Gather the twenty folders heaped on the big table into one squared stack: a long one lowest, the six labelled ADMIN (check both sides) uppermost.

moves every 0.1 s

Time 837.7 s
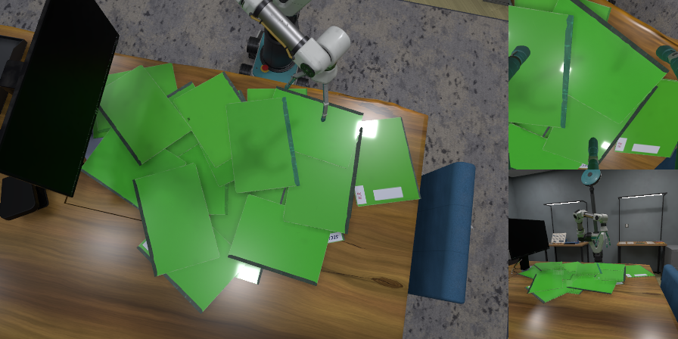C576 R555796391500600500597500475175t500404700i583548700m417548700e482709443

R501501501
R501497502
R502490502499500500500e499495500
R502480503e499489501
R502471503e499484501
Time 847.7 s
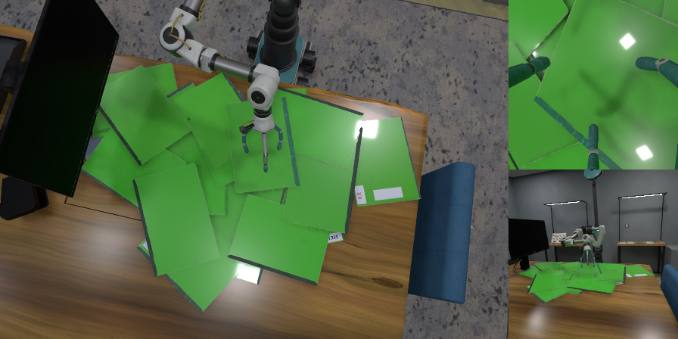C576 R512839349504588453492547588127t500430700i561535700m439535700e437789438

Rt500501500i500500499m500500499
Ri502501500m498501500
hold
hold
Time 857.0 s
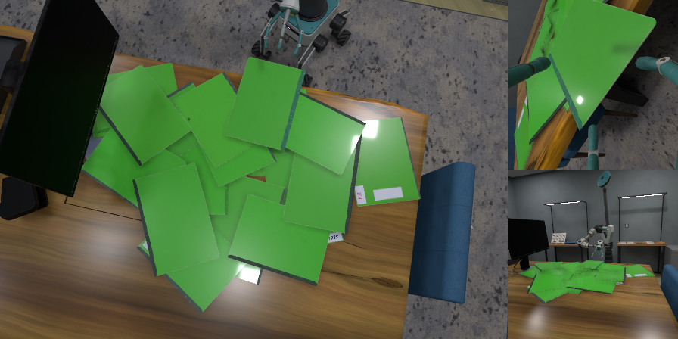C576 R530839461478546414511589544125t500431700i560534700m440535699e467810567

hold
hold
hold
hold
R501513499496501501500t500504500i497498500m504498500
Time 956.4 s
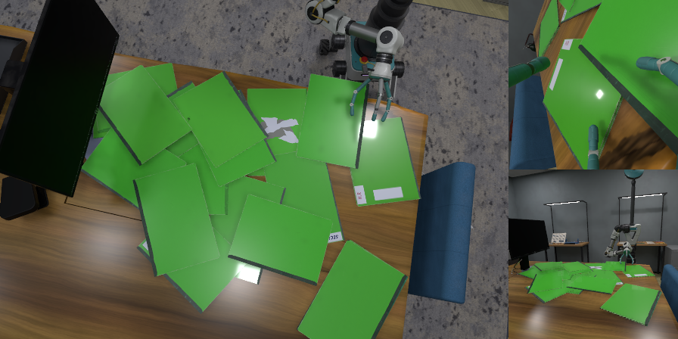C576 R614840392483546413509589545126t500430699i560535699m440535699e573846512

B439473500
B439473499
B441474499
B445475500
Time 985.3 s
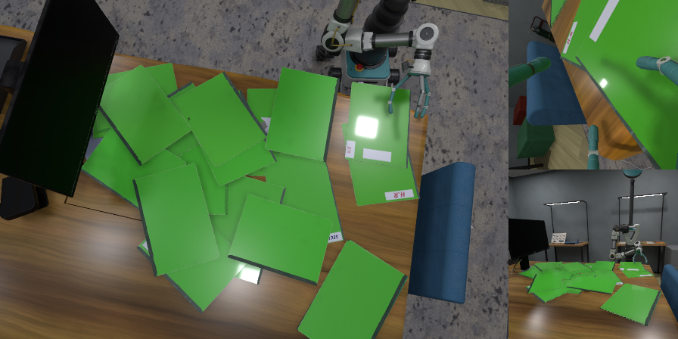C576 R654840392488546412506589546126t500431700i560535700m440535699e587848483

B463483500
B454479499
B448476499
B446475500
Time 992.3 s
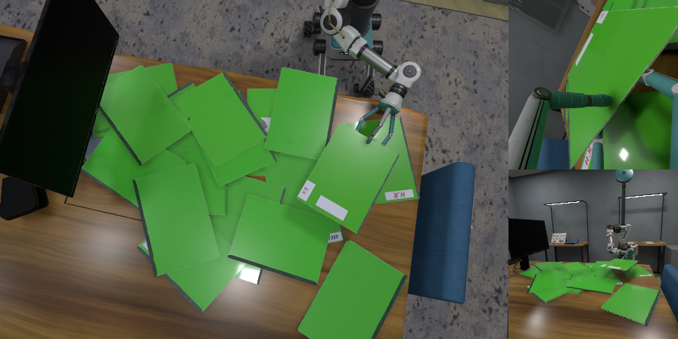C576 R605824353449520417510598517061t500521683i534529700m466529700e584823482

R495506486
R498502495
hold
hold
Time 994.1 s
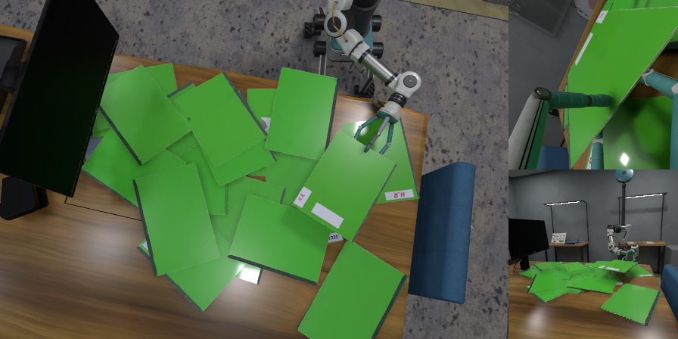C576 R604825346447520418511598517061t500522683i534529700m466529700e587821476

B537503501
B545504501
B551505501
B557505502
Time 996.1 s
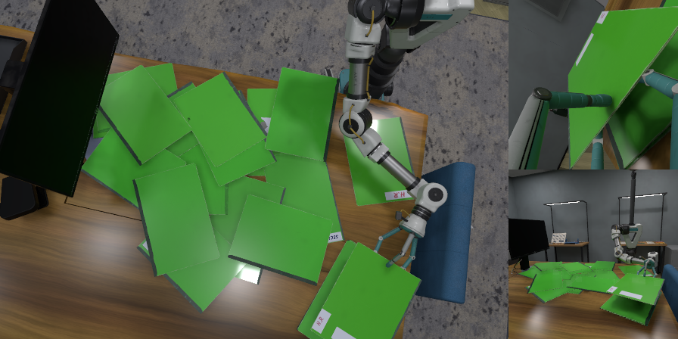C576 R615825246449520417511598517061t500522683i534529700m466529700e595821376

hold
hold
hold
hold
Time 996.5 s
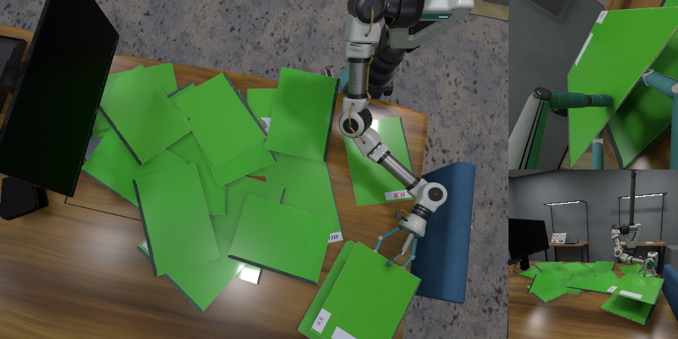C576 R615825246449520417511598517061t500522683i534529700m466529700e596821376

R496512501
R491525502500502501500
R487536502
R488538502500502501500
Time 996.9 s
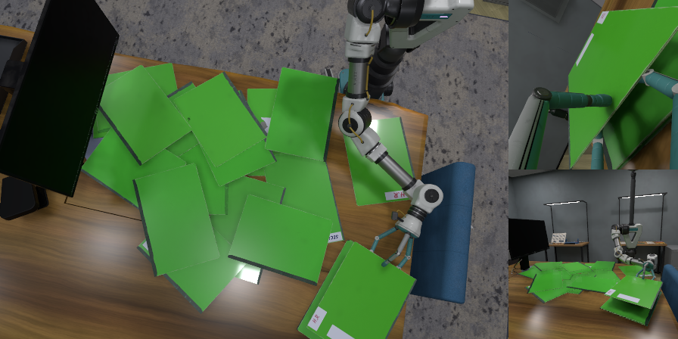C576 R612832246447520417510598517061t500522683i534529700m466529700e595822377

R492534502500501500500
R496526502501501499500
R499516501
hold
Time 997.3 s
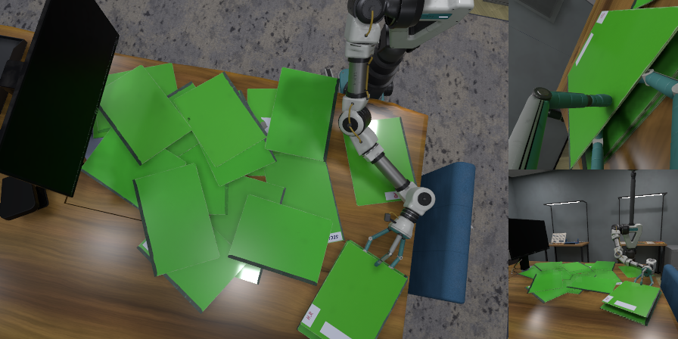C576 R610841247446521418511598518061t500522683i534529700m466529700e596823379

hold
hold
hold
hold
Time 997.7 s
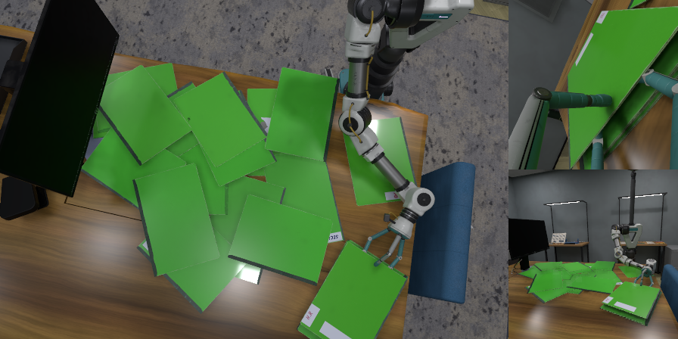C576 R610842246446522418512598519061t500522683i534529700m466529700e596823379

Rt500481510i507504500m493504500
Ri511506500m489506500
Rt500481510i514508499m486508499
Ri508506499m497502500
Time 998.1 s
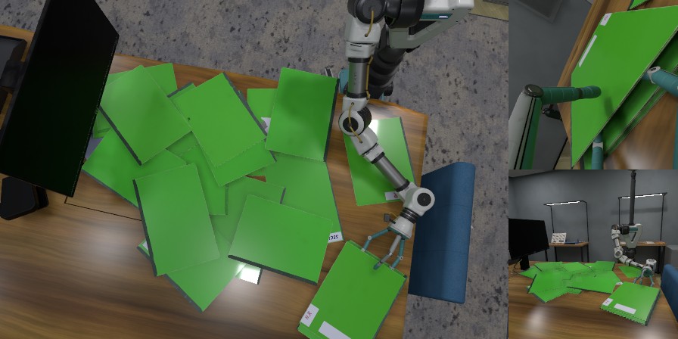C576 R610842247446522418512598518063t500503693i544534699m457534700e596823379

Rt500503499i500501500m505498500
Rt500506498i491496501m513494501
Rt500506498i488494501m517491500
Ri490495500m516490499
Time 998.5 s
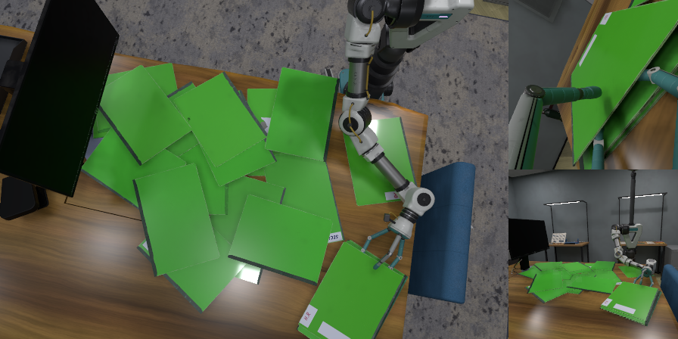C576 R610842247446522418511598518055t500507692i539532700m467530700e596823379

R501500501500500500500t500501499m509493499
Rm497498500
Rm483505500
Rm481507501
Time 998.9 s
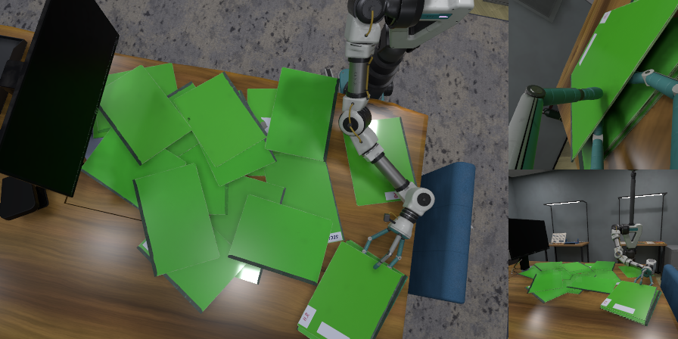C576 R610842247446522418511598519049t500508691i534529699m469526700e596823379

Rm481509500
Rm489507499
R501499501501500500500t500478506i491488500m517484499
R500498500508500495500t500459509i494489500m518483500
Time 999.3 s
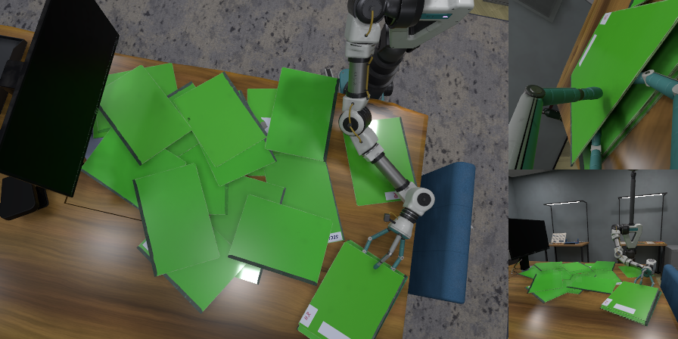C576 R610842247446522419512598519055t500504693i533528700m455531699e596823379

R499496498516500490500t500454507i501491500m511488500
R501493501519500487500t500465502i512499500m493503500
R505493506518500487500t500477500i517506500m483509500
R510494514515500489500i515508500m487507500
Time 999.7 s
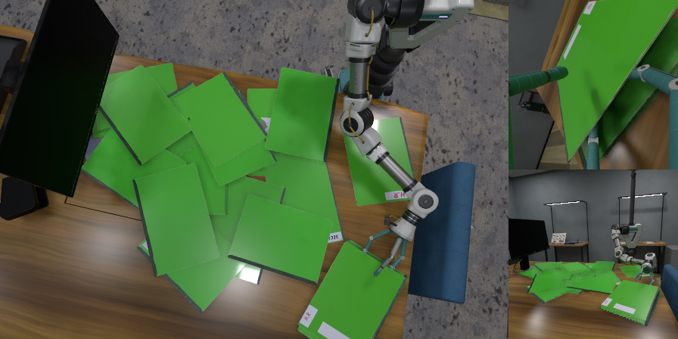C576 R610842247450543425523590536079t500452699i539521700m460523700e597822377

R513492519512500492500i511507499m494504500
R514479521511500493500i507504499
R514464521511499493500i501500500
R511455514514492492500i497499501m500499500
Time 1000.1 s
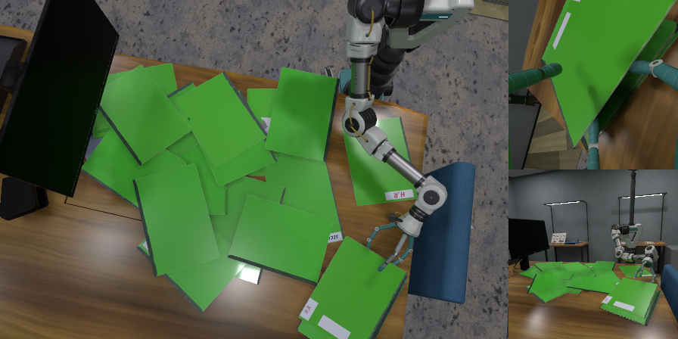C576 R615837254456558431531582548097t500447700i550528699m454528700e599821377

R507455505516483492500
R503464495518475492500
R501474488518470493500i499499500
R500482484518467495500
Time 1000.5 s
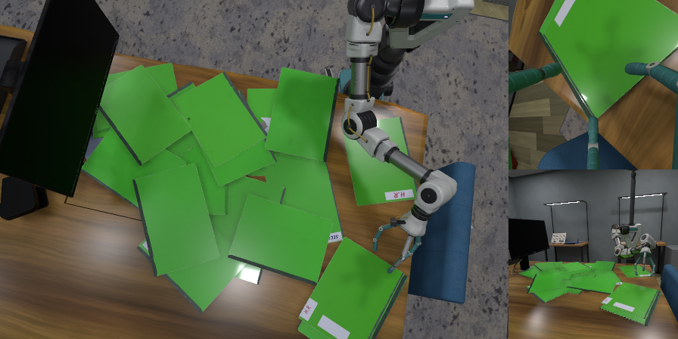C576 R618826254478574437524567570094t500447700i546527700m454527700e596814371

R500486482518466496500
R500488483517468498500
R500489486514473499500
R501493491510482499500
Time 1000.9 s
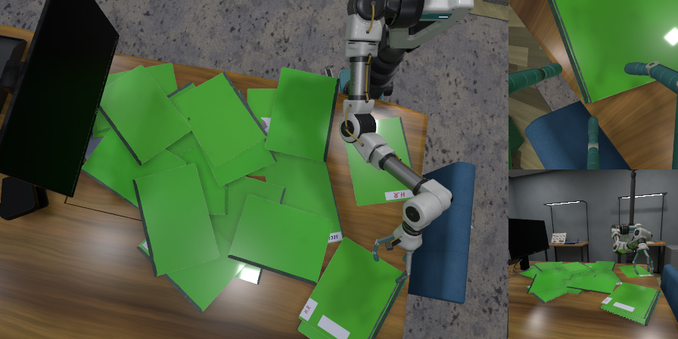C576 R619822248501586449496551586094t500447700i546527700m454527700e592801363

R501496496505490499500
hold
hold
hold
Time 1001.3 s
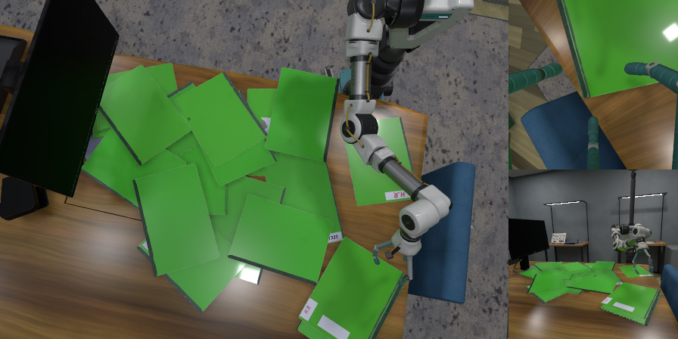C576 R619821247506588454489547588094t500447700i546527700m454527700e591797361

hold
B498500500
B489502500
B476505500
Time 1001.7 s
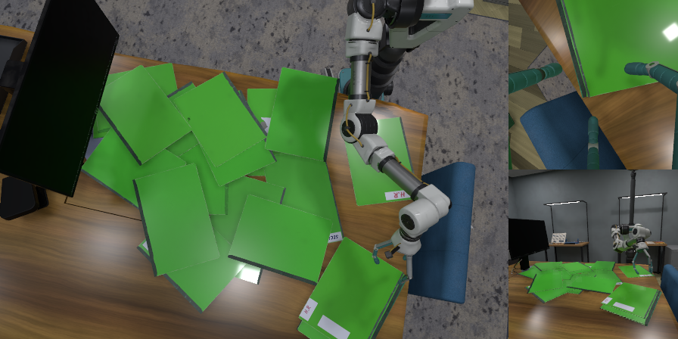C576 R619822249506588454489547588094t500447700i546527700m454527700e591797363

B464507499
B454509499
B446511499
B441512499
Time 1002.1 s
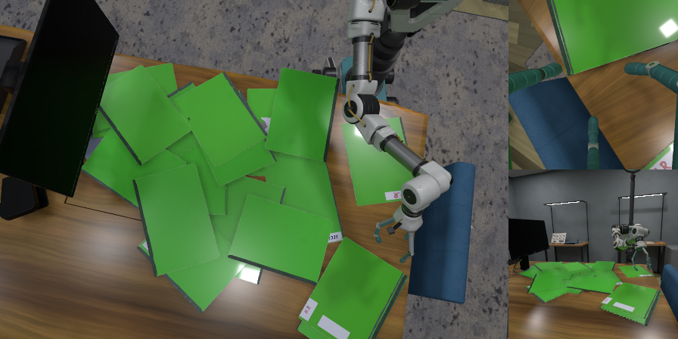C576 R623821268506588454489547588094t500447700i546527700m454527700e595797382

B440512499
B441511499
B446510499
B454509499
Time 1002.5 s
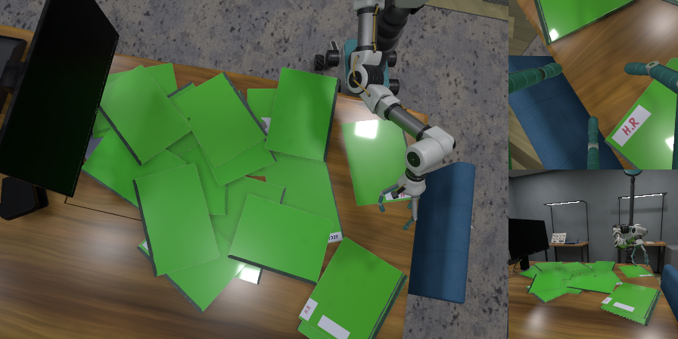C576 R628821294506588453489547588094t500447700i546527700m454527700e600797408

B464508499
B475505499
B488502499
hold
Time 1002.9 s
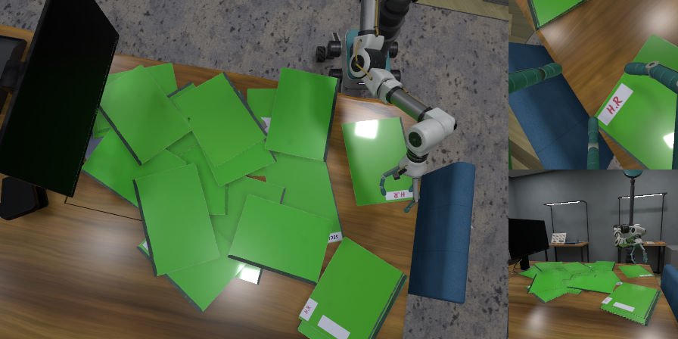C576 R630821306506588453490547588094t500447700i546527700m454527700e602797420

hold
hold
hold
hold
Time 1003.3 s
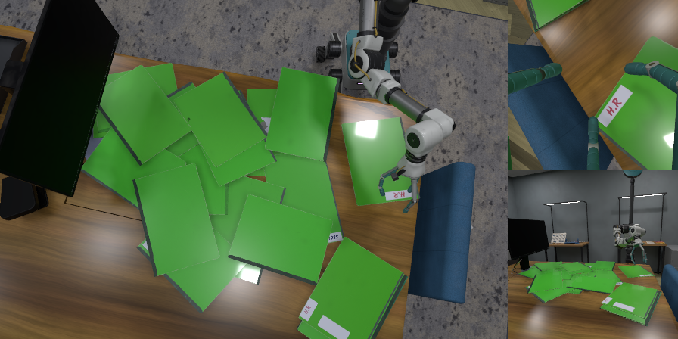C576 R629821306506588453490547588094t500447700i546527700m454527700e602797420

hold
hold
R503509497t500498500i501501500m499501500
R504520492t500493500i506504500m494503500
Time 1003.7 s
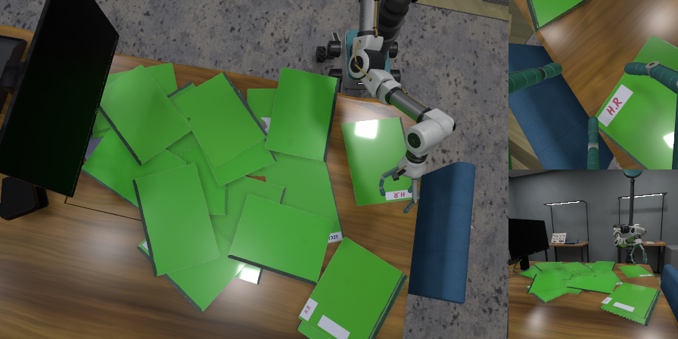C576 R629822305506588453490547588094t500447700i546527700m454527700e602797420

R506533487t500488500i511506500m489506500
R507541484t500486500i512507500m488507500
R507544482
R507543483
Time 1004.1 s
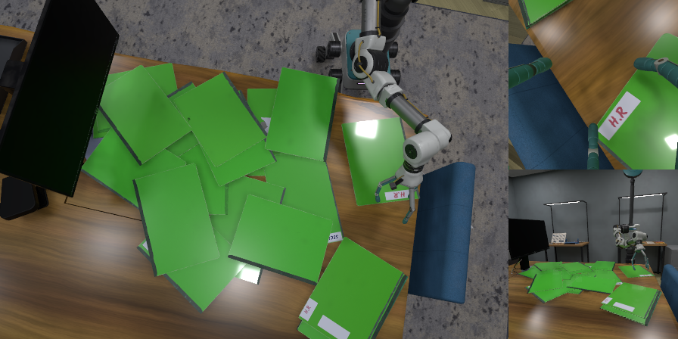C576 R631834300506588454490547588123t500432700i559534700m441534700e605796419

R506537488
R504529493
R502522498
R501517500
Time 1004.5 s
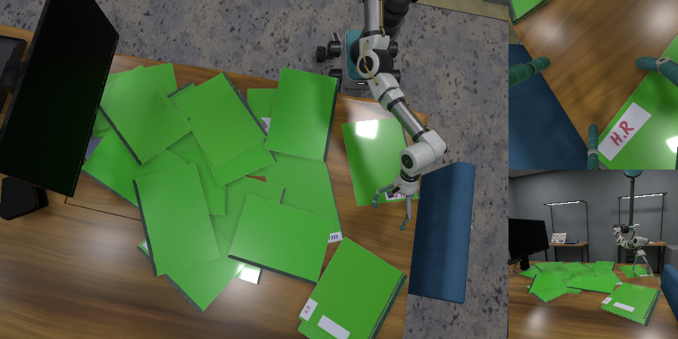C576 R633845296506588454490547588125t500431700i559534700m440534700e609796419

R501511501
hold
hold
hold
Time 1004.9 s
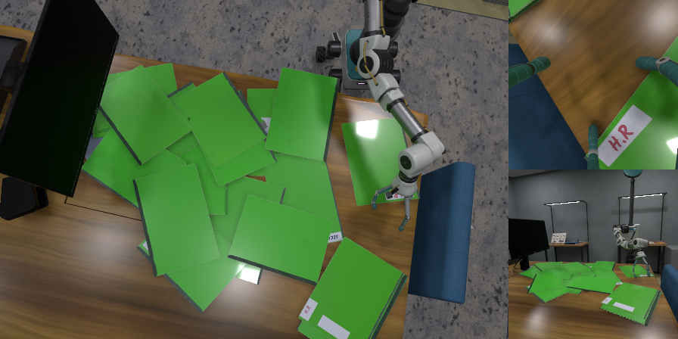C576 R633848296506588453490547588125t500431700i560534700m441534700e609796419

R500502507500499500500
R498502513
R494502519500502500500
R490501524500504500500i501503499m499502499
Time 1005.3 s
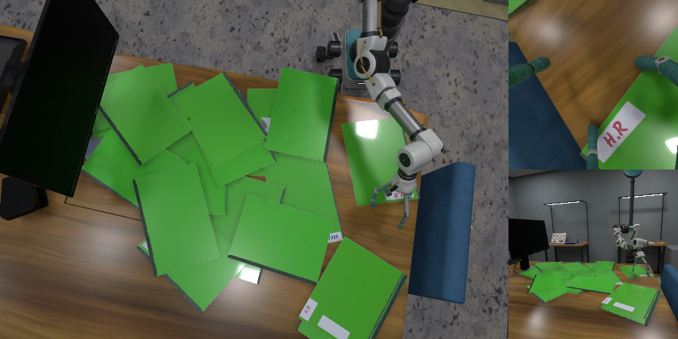C576 R632848299506588453489547588124t500431700i560533700m440533700e606800421

R487501529500507500500
R485501535500508500500
R484501538500509501500i501503500m500502500e485532521
R484501540500509500500i501503500e487531522
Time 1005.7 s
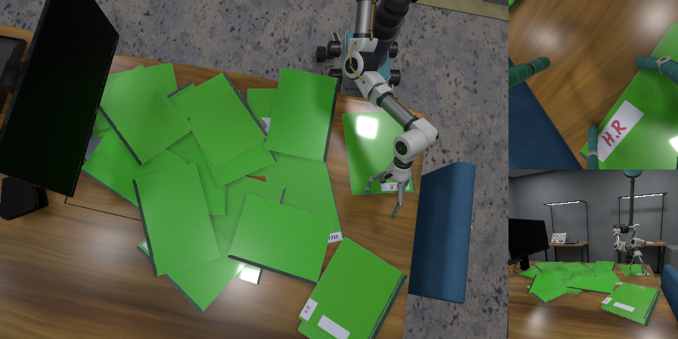C576 R627848309502588453497547588126t500431700i560534699m439535699e600811428

R485501540500510500500
R486501541501510500500
R488502542501510501500
R490502542501509501500m501500501
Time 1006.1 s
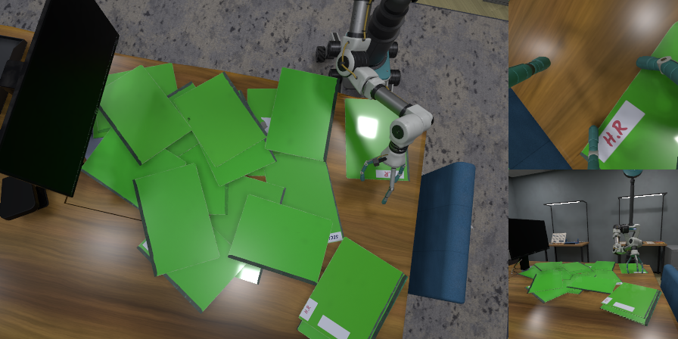C576 R622848322497588453506547588127t500431700i560535699m439535699e596821436

R495502542500507500500i500503500
R499501541
R502499534e498515516
R502495525e501509509
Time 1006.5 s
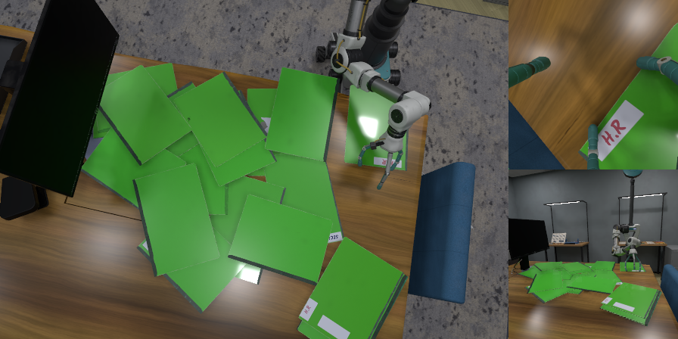C576 R620847336494588453511548587126t500431700i560535699m440534700e594829443

R503484518
R503474519498500501500i500500501
R504477536492500502500i500498501
R506488557485500503500i500498500e486532546
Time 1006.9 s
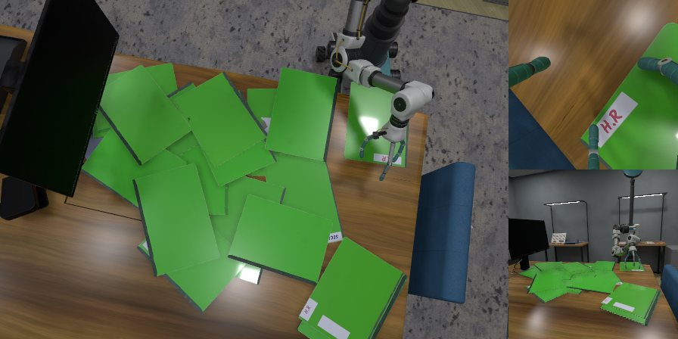C576 R621841343493587450511550586127t500431700i560537700m440535700e593831446

R508499573480500503500e480542569
R509503580477500503500e476541581
R509505582477500503500e472534587
R509506582477501503500e469525590
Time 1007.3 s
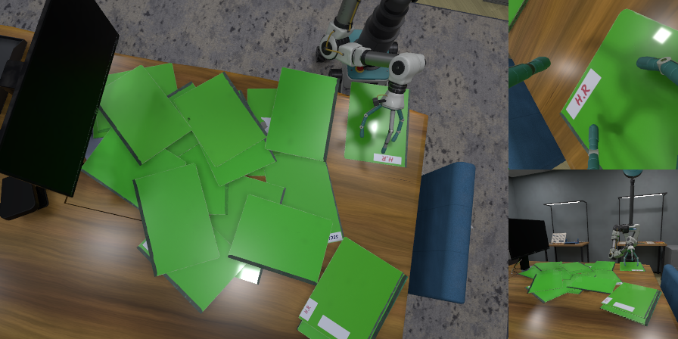C576 R623840366490571430509570571126t500431700i560535699m440535700e585845472

R509506580478500503500e468515591
R509506575479500503500
R508505562482500503500
R506503546486500502500
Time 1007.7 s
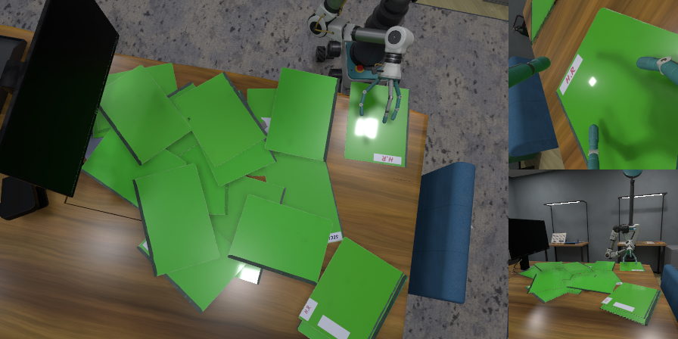C576 R625840391488552415507585551126t500431700i560535699m440535700e575849502

R504502527
R503501513496500501500
hold
hold
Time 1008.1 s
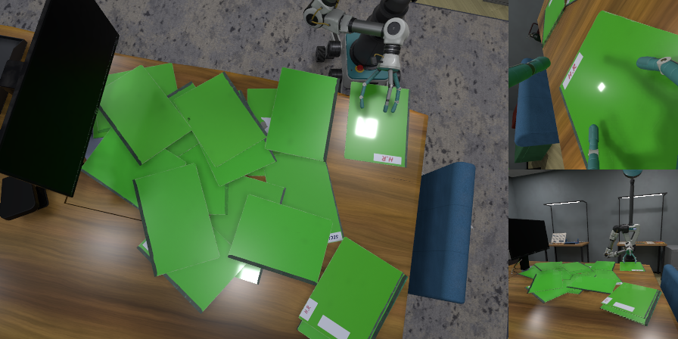C576 R626840397487545412506589545126t500431700i560535699m440535700e572848510

R501501501
hold
B497501500
B486503500
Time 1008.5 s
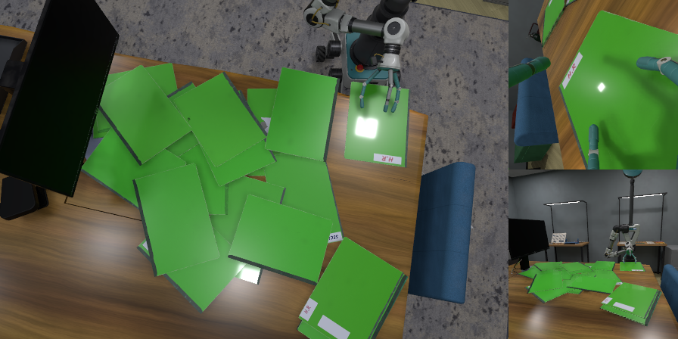C576 R626841398487546412506589545126t500431700i560535699m440535700e572848510

B471505500
B457508501
B449510501
B445511501
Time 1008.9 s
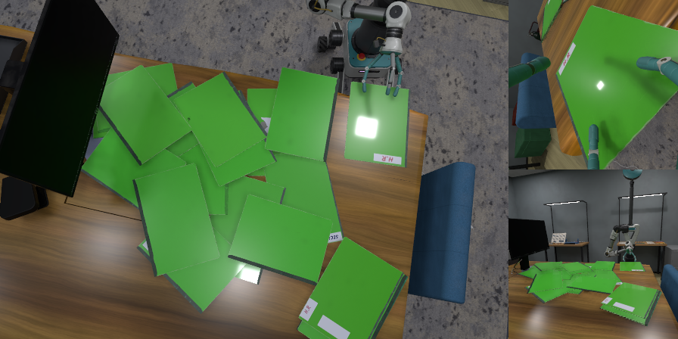C576 R631840418488545412506589545126t500431700i560535699m440535700e575848527

B447510501
B454508501
B465506500
B479504500
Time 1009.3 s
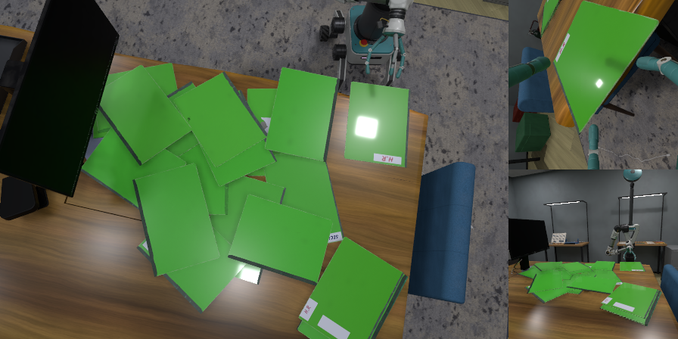C576 R635840436488545412506589545126t500431700i560535699m440535700e579848547

hold
hold
hold
hold
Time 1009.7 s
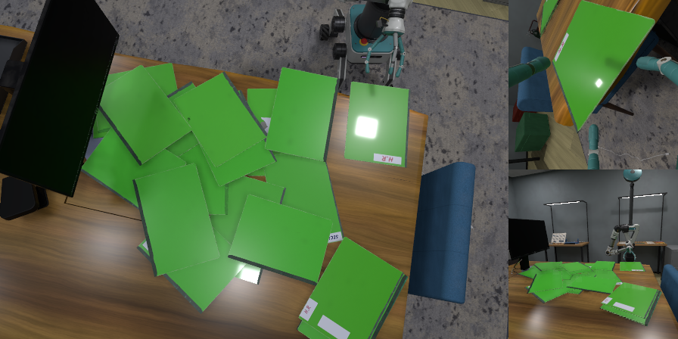C576 R634840436488545412506589545126t500431700i560535699m440535700e579848549

hold
hold
hold
hold
R498490493501500500500
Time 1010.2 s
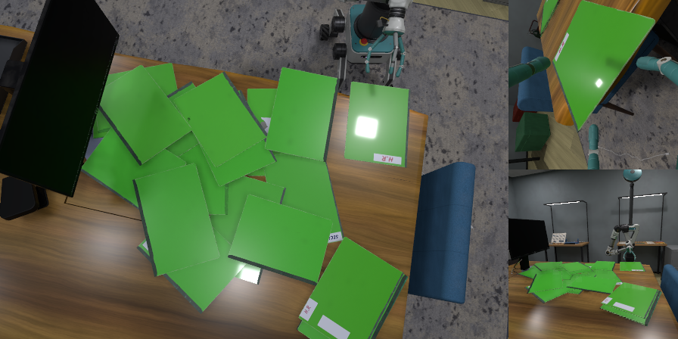C576 R635840436488546412506589545126t500431700i560535699m440535700e580848549

R493478484503500500500
R487462472506500499500
R482454462508501499500
R475455453509505500500
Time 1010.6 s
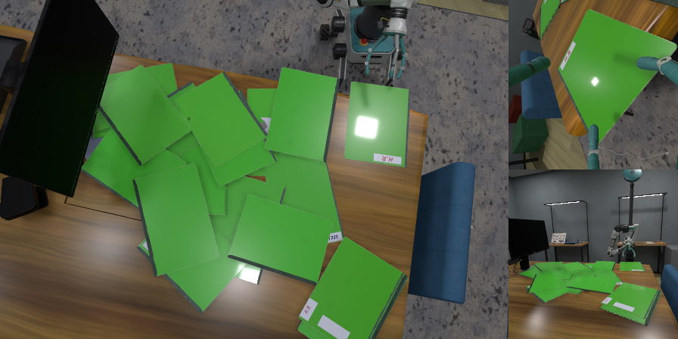C576 R630828426487551415507586551126t500431700i560535699m440535700e584849535

R468464447510509500500
R462476444510514501500e523483425
R457485442510517501500e519479432
R454491441510518501500e515476437
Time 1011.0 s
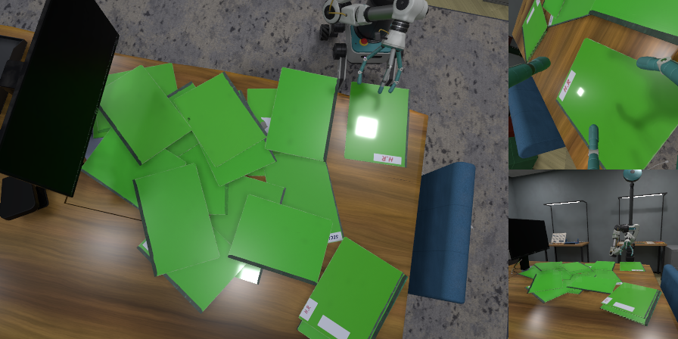C576 R616821408474561425515579559126t500431700i560535699m440535700e592844510

R452494440510519500500e512471440
R452495439510519499500e509467442
R452494439510519498500e508462444
R452494439509518497500e506458445
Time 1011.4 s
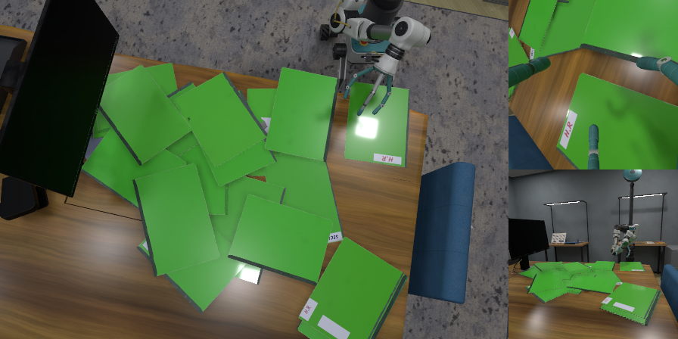C576 R598820387460570440529571564126t500431700i560535699m440535700e595834491

R452494440509518497500e505454446
R451495440509518497500e504449447
R451495440508518496500e505442448
R452495441508517496500
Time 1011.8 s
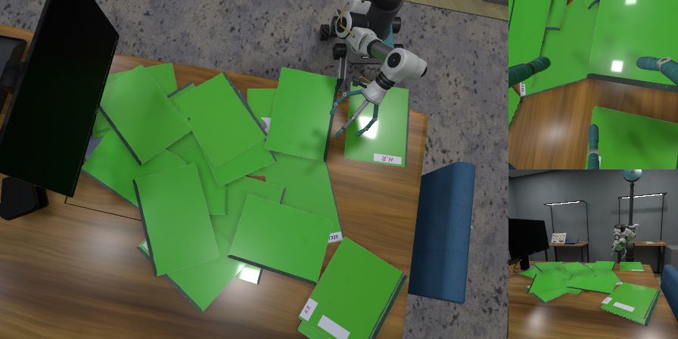C576 R581819367452577458546562563126t500431700i560535699m440535700e598817473

R455495444507516495500
R462495454505513496500
R471496467503510497500
R483498481
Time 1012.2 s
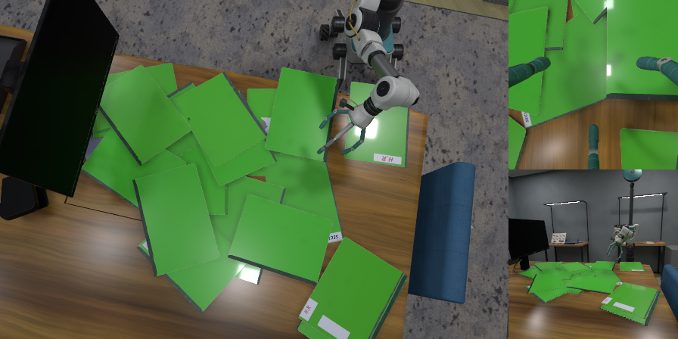C576 R569818353451582472558555560126t500431700i560535699m440535700e600795459

hold
hold
R500500500499500500500
hold
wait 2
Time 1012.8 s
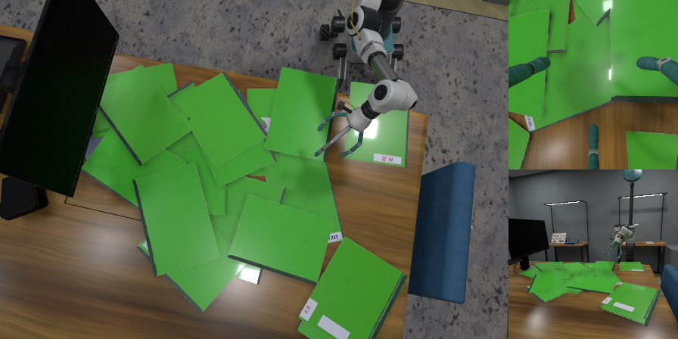C576 R567818352451582472559555559126t500431700i560535699m440535700e601792457

B502499500
B509498500
B518496500
R500502500 B527494500
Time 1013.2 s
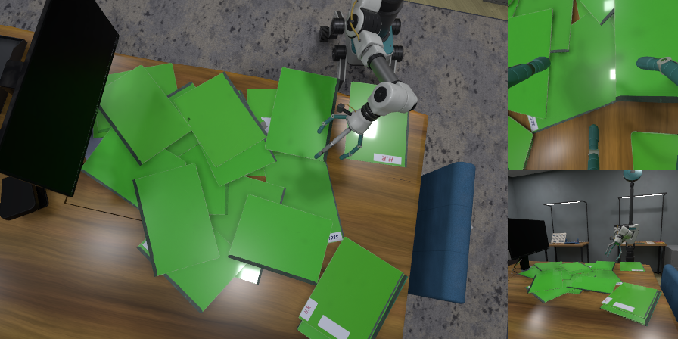C576 R567817348451582471559556559126t500431700i560535699m440535700e600792453

B536493500
B544491500
B551489500
B556488500
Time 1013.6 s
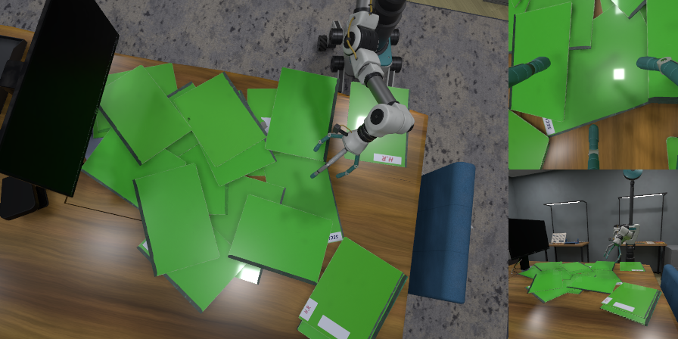C576 R562818329451582472559555559126t500431700i560535699m440535700e595792435

B560488500
B564487500
B566486500
B567486501
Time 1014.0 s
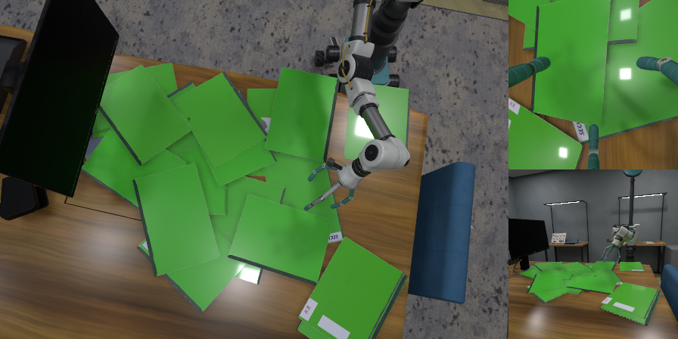C576 R556818301451582472559555559126t500431700i560535699m440535700e589792407

B566486501
B563487500
B559488500
B555489500
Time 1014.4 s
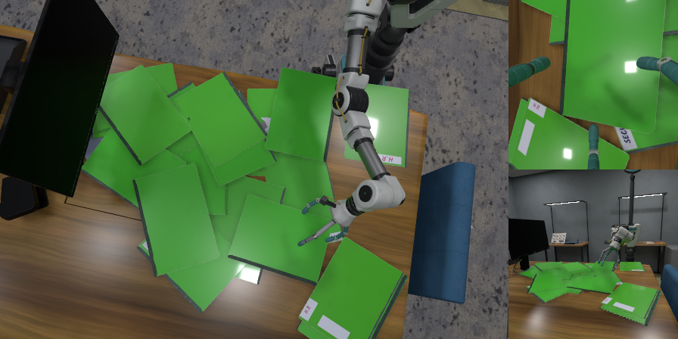C576 R550818273451582472559555559126t500431700i560535699m440535700e584792379

B550489500
B543491500
B534493500
B525495500
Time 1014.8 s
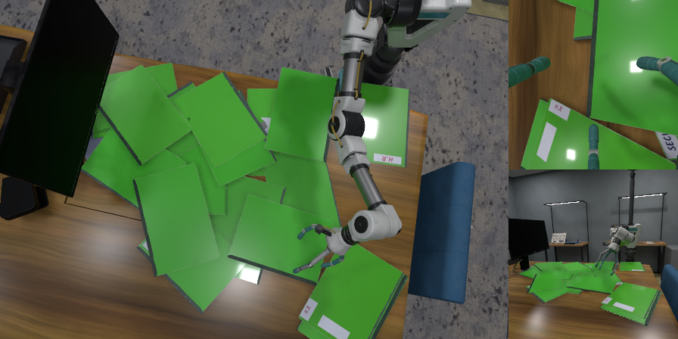C576 R546818254451583472559555559126t500431700i560535699m440535700e579792360

B517496500
hold
hold
hold
